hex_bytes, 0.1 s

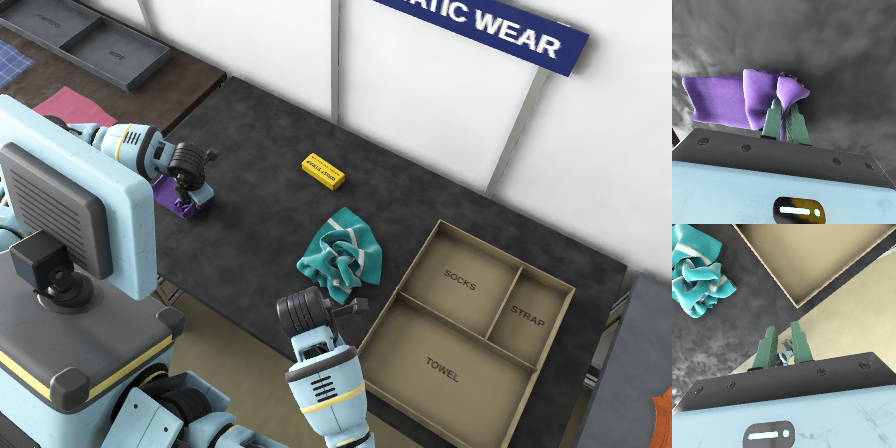R -4 992 342, 22 97 12, 51 -1 -86, 20. L -367 1160 782, -12 98 13, 69 18 -70, 9. Base. Camera 1184, 0 85 52, 100 0 0

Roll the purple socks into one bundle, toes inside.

800800800800800800D167FC8067FE808806805F5A800800800
